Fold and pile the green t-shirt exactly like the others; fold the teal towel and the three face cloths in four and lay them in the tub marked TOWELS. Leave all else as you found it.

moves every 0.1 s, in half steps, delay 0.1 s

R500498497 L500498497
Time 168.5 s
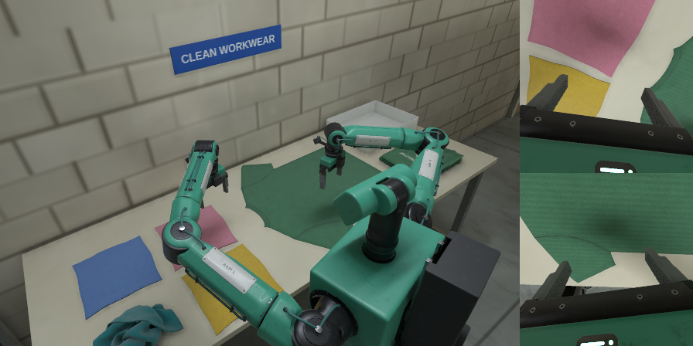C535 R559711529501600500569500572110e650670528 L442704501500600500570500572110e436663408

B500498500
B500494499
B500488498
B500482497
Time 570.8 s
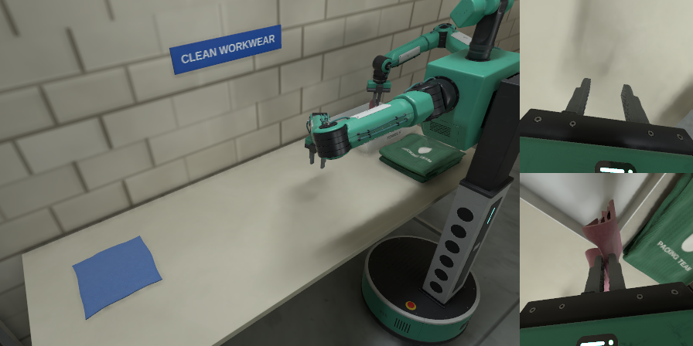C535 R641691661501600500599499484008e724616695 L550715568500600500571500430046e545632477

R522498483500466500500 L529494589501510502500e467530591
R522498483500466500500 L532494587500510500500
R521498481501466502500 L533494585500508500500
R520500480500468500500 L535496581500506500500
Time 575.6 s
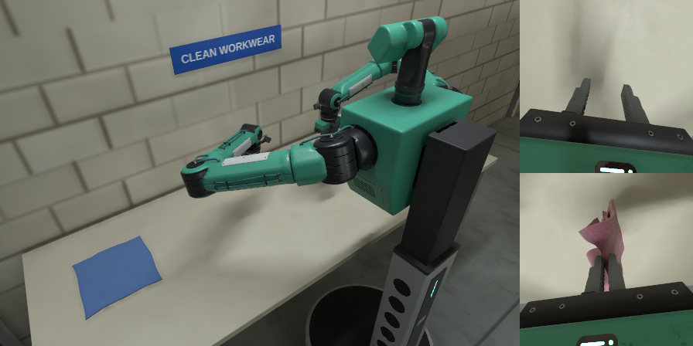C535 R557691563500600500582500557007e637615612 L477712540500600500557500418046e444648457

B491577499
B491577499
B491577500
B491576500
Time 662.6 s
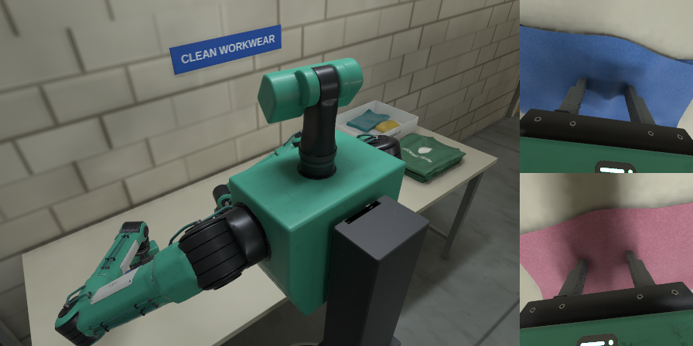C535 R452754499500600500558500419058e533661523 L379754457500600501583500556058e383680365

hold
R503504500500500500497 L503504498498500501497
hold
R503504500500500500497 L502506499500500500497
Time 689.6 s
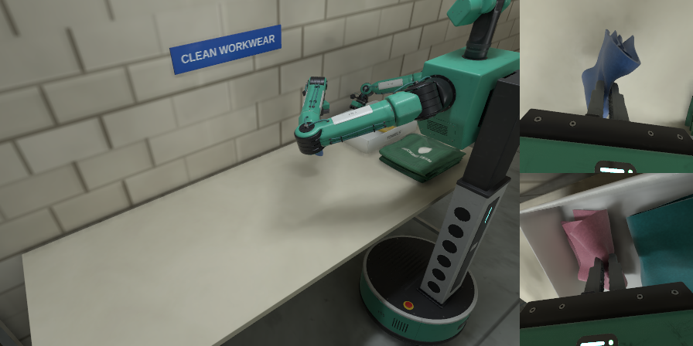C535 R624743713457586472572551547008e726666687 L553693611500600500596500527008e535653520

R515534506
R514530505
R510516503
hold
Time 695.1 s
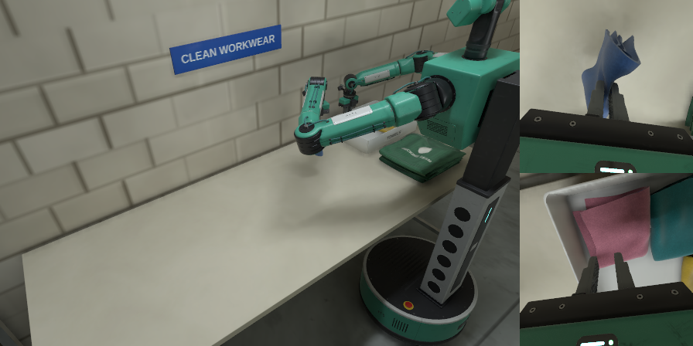C535 R615726703500600500584500554024e703646689 L553693611500600500596500528008e535653520

R536448500500508500500 L527498512500494500500
R543444500500508500500 L528498514498494501500e500502526
R555448496500510500500 L529498515498492501500
R565456490498512501500 L532498515500490500500
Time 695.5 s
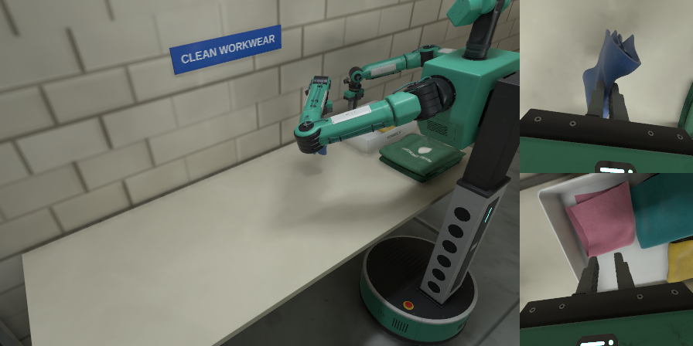C535 R622716703500600501587499549024e711640693 L558693614500600500595500532008e535654524

R577468486498514501500 L535500516500490500500
R585478482500514500500e579482510 L536500517501490502500
R591486477499516498500e581484506 L538500519501490502500
R596492474499516498500e582488502 L539500521500490500500
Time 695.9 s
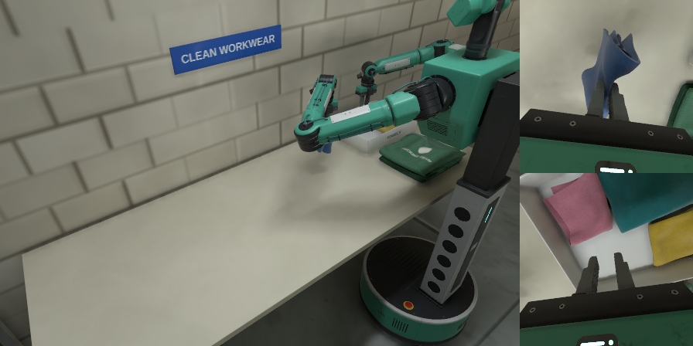C535 R639710699499600501592500540024e728635696 L565693617499600500593500538008e536656530

R598498472499516498500 L539500521500490500500
R598500470500516500500 L539498521500490500500e504498538
R596500464500518500500 L540498519500490500500e501484537
R595500459499518498500 L540498519500488500500e504494538
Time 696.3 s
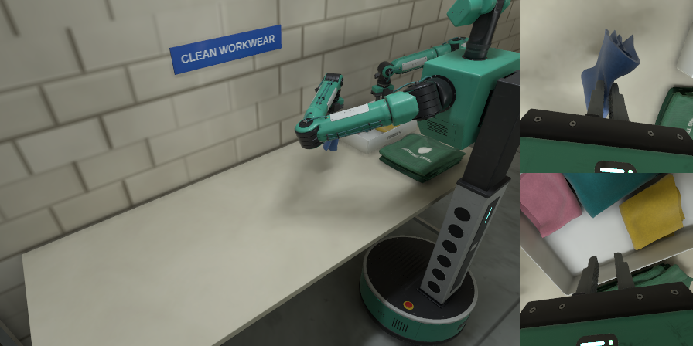C535 R659709693499600500596501528024e748633695 L573694622499600500590501544008e537658537

R590502456499518498500 L539500521502488499500e509506538
R583504453499518498500 L536500520502490499500e511506540
R577504453499518498500 L536500517500490500500e505494536
R574504452500518500500 L535500516500490500500e503484536
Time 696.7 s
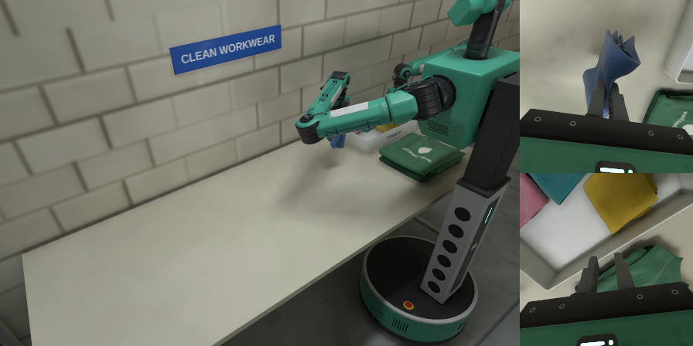C535 R678710683500600500599500515024e766633691 L582694627500600500586500551008e538657545

R569502452500518500500 L533500517500492500500e506490534
R564502453500518497500 L529500515500492500500
R558502457500516497500 L528500514502492499500
R552504460500514500500 L524500512502492499500
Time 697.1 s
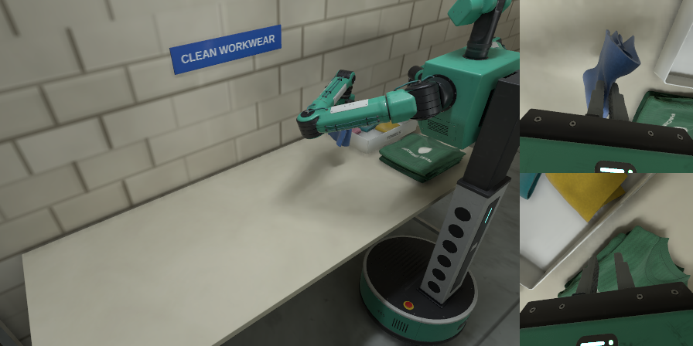C535 R692711673500600500600500502024e780632684 L589694631500600500583500556008e540656552

R546502464500512500500 L523498510500492500500
R540502469499510498500 L519498508
R524500482 L511500504500496500500
hold
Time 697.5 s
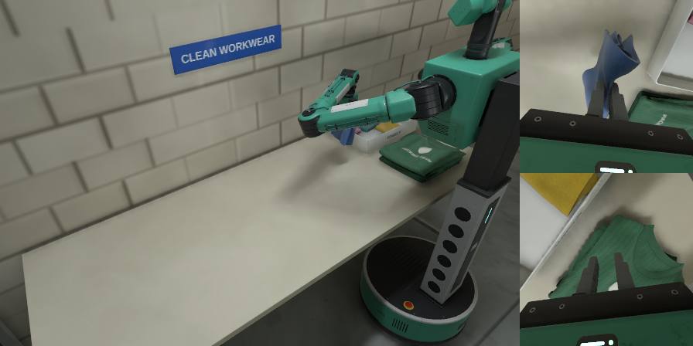C535 R702712666500600500600500493024e789632679 L593694633500600500581500559008e542657557

R498498497500500500500
R498498497
hold
hold
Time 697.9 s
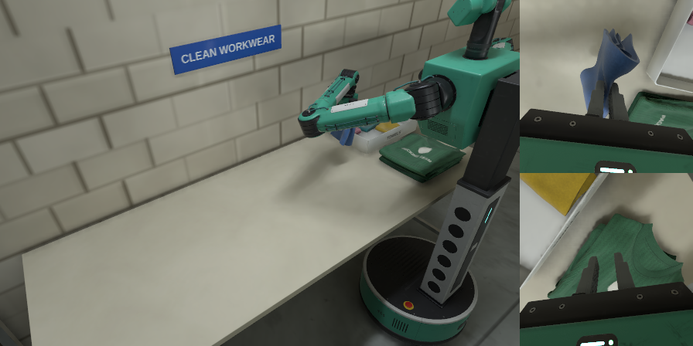C535 R702712666500600500600500493024e790632678 L593695633500600500580500560008e542657557

hold
L499498496
hold
L499498496
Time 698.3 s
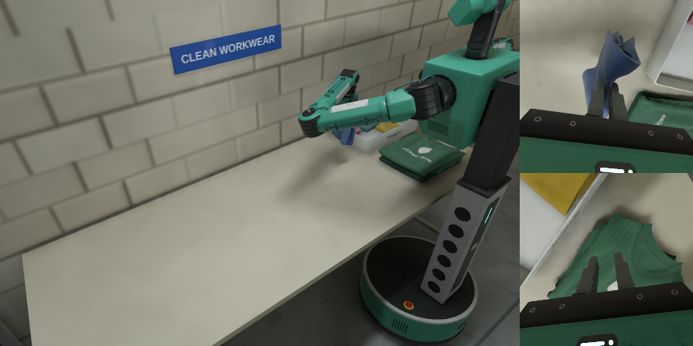C535 R702712666500600500600500493024e790632678 L593695633500600500580500560008e542657557

hold
hold
B501498499
B504489495
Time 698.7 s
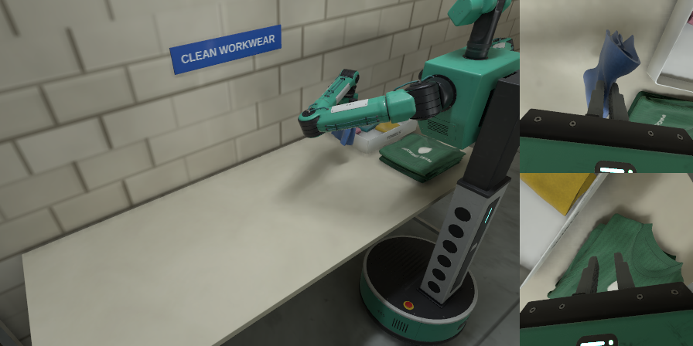C535 R702712666500600500600500493024e790632678 L593695633500600500580500560008e542657557

R500500497 B510476488
B514466483
B514464482
B511472487
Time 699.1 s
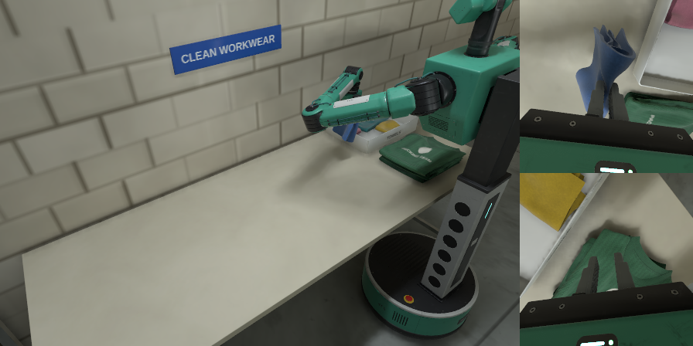C535 R712712675500600500599500489024e799632683 L603695646500600500582500557008e548657570

B506487494
hold
hold
R496496495
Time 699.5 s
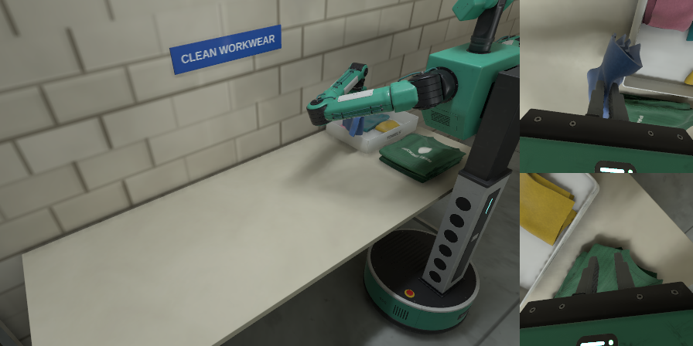C535 R718712679500600500599500488024e806632688 L607695652500600500583500555008e552657579

hold
hold
hold
hold
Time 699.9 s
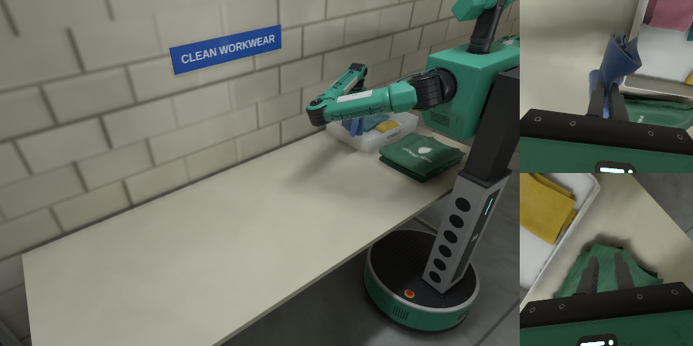C535 R718712680500600500599500487024e807632687 L608695653500600500583500555008e552657580

hold
hold
hold
hold
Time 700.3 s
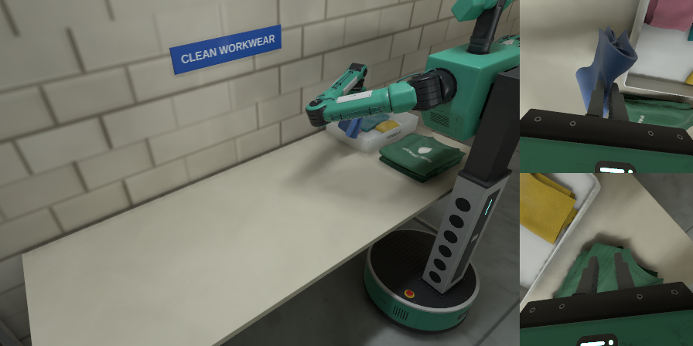C535 R718712679500600500599500488024e807632687 L608695652500600500583500555008e552657579

hold
hold
hold
hold
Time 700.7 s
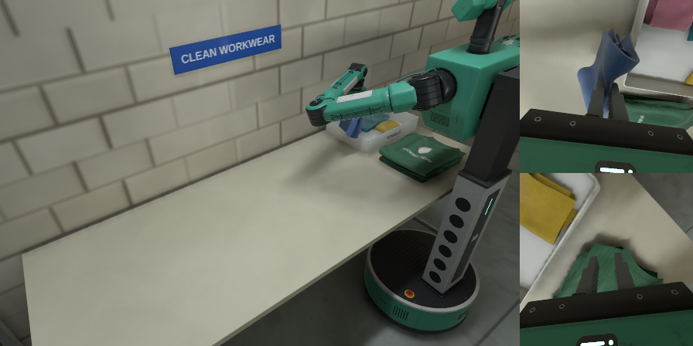C535 R718712680500600500599500488024e807632687 L608695653500600500583500555008e552657580

hold
hold
hold
hold
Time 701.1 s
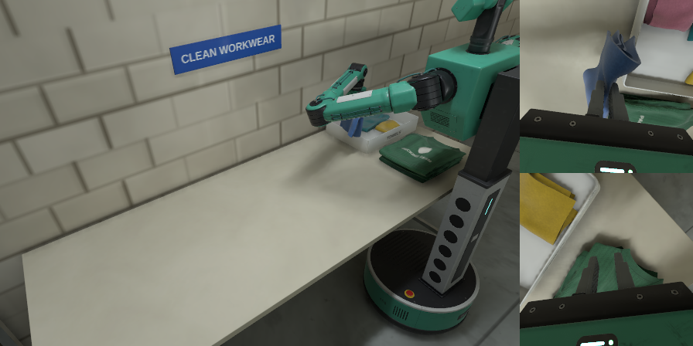C535 R718712680500600500599500488024e807632687 L608695653500600500583500555008e552657579

hold
hold
hold
hold
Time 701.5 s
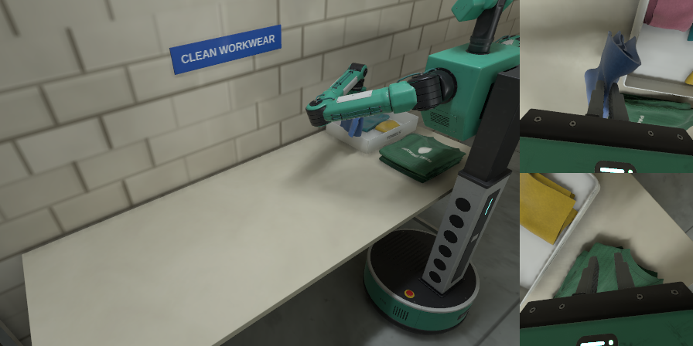C535 R718712680500600500599500488024e807632687 L608695653500600500583500555008e552657579

hold
hold
hold
hold
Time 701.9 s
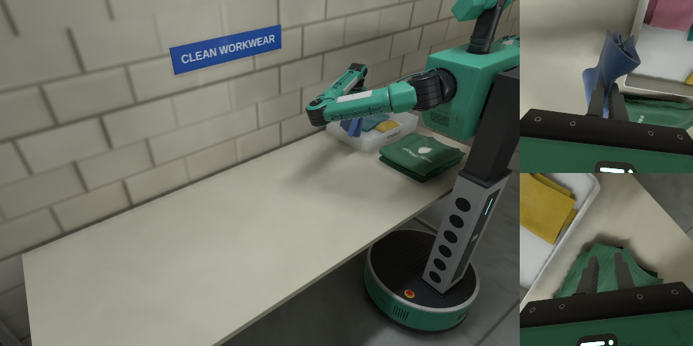C535 R718712680500600500599500488024e807632687 L608695653500600500583500555008e552657579

hold
hold
hold
hold
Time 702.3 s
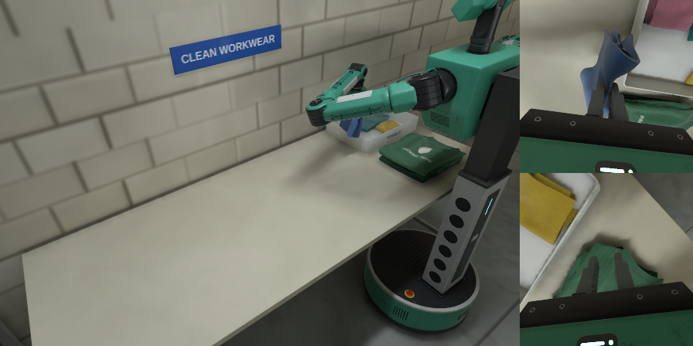C535 R718712680500600500599500488024e807632687 L608695653500600500583500555008e552657579

hold
hold
hold
hold
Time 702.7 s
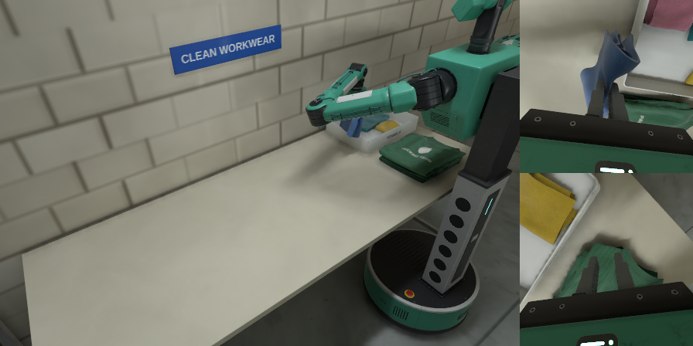C535 R718712680500600500599500488024e807632687 L608695653500600500583500555008e552657579

hold
hold
hold
hold
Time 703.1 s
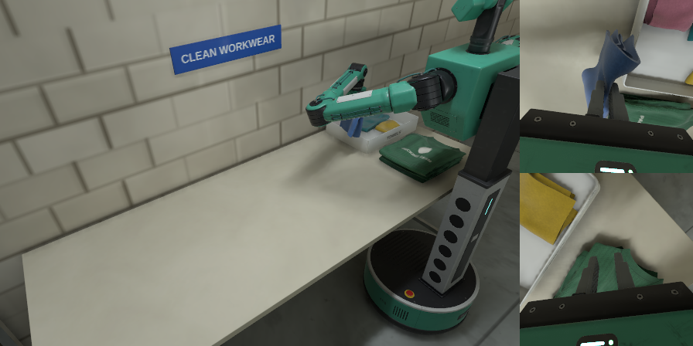C535 R718712680500600500599500488024e807632687 L608695653500600500583500555008e552657579

hold
hold
hold
hold
